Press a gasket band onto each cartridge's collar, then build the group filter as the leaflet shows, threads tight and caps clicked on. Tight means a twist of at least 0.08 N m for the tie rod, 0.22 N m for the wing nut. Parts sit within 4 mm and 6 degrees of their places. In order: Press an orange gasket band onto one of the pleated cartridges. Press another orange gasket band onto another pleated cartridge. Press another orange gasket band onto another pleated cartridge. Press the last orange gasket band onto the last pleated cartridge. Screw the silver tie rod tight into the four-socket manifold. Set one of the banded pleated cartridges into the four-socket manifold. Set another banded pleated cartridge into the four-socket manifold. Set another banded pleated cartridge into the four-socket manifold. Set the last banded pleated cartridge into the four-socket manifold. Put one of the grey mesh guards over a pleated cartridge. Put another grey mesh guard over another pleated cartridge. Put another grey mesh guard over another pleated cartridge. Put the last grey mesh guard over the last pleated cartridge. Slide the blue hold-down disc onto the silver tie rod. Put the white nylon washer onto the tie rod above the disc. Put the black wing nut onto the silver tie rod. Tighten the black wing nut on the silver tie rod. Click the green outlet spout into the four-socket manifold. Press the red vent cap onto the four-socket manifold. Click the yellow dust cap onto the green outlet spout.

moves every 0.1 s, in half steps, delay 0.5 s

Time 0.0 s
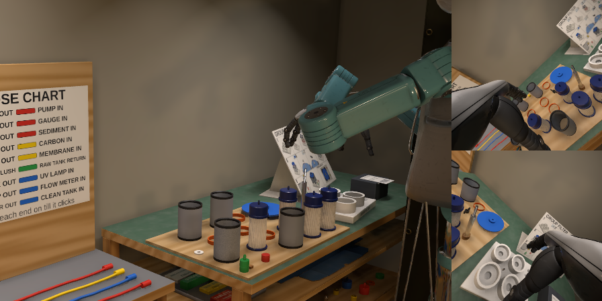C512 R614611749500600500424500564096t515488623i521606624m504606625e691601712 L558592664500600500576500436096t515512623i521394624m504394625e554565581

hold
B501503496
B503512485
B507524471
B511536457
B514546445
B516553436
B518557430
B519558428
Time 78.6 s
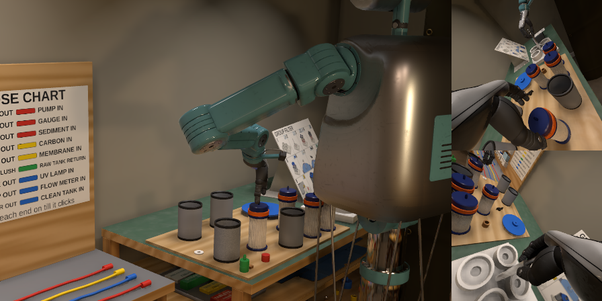C512 R604631764501600500402501520007t515536624i524558625m506557624e670576707 L525630664500600500483500402077t515499624i524408625m506407625e485567578

R498498502500606500500
R498498502500606500500
R498498502500606498500
R498498502500606498500
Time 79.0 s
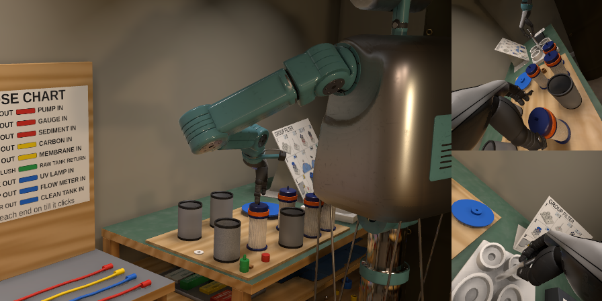C512 R604631763500600500440500580007t515536624i524558625m506557624e675584698 L525630664500600500483500401077t515499624i524408625m506407625e485567578

R499498504500606498500t501509497i499497499m500497498
R501498504500606498500t501500500i500501500m500500501e392468522
R500496502t501500500m500501500
R500498500499482496500t501500500i500503500m500502500
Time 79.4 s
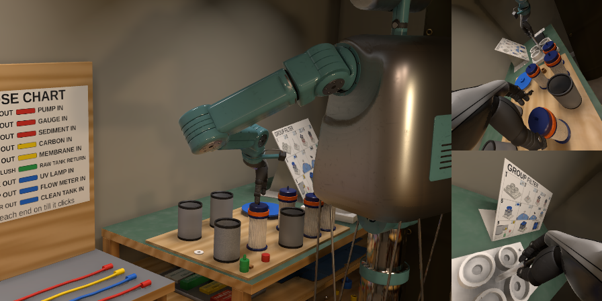C512 R604631763499600500511500599007t514535624i524558624m506557624e660594692 L525630664500600500483500401077t515499624i524408625m506407625e485567578

R500500500500420498500t501500499i500502500
R502502498500396498500t501501499i500501500m500501500
R502502498498392498500t501502499
R500502498498392498500e606490507
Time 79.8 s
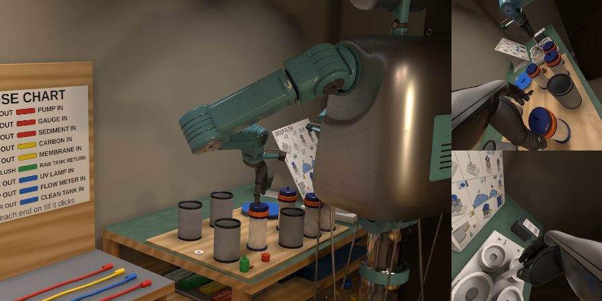C512 R604630764499600500574501567010t513533624i523558624m506558625e637592693 L525630664500600500483500401077t515499624i524408625m506407625e485567578

R500502498498394498500
R502502498498394500500t499503499
R502502500498394500500
R502502500498394500500
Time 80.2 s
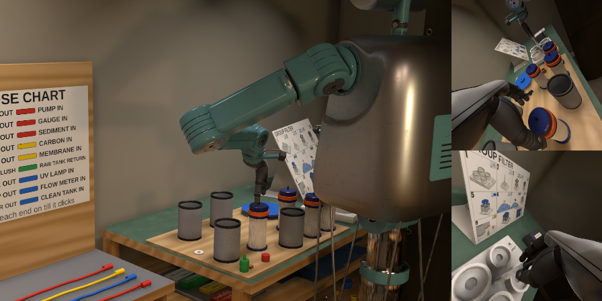C512 R604630764500600501540499592014t515531624i523560624m506559624e648594691 L525630664500600500483500402077t515499624i524408625m506407625e485567578

R502502502498394500500t499502500
R502500502498394500500t499502500
R502500502498394500500
R500500502498394502500
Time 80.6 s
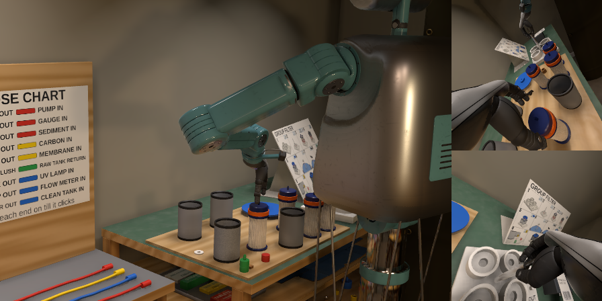C512 R604630763500600500466500594013t515532624i523560624m506560625e668590694 L525630664500600500483500402077t515499624i524408625m506407625e485567578

R498500500498398502500t501499501i500503501m500499501
R498498500498404500500t501505499i500499500m500498499
R498498500498426500500t502512496i499495498m500494497
R498498498498488500500t502519493i499491497m500492496
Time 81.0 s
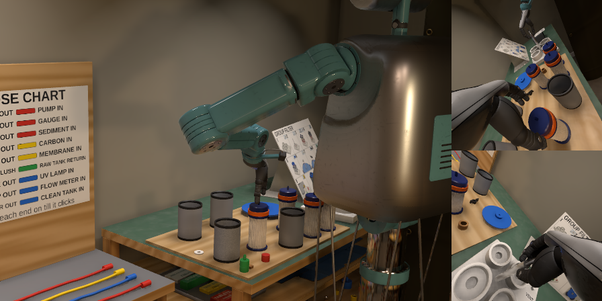C512 R604631763501600500407501537012t515533624i523560624m506560625e675580702 L525630664500600500483500401077t515499624i524408625m506407625e485567578

R500498498500550498500
R501498496500586498500t501517494
R500498498500600500500m499495498
R497498497500604502500
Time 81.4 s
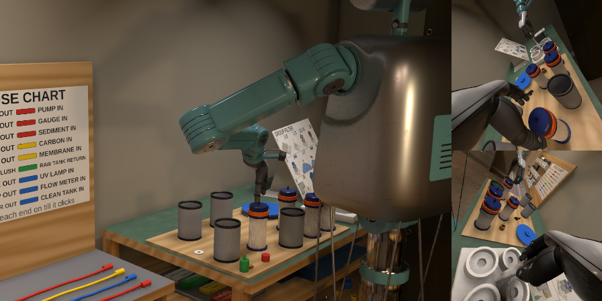C512 R604631764500600500403500475012t515534624i524562625m506559625e660573712 L525630664500600500483500401077t515499624i524408625m506407625e485567578

R497498497500602502500t502516494
R498498498500600502500e518534461
R496498499500602502500
R496498501500606502500
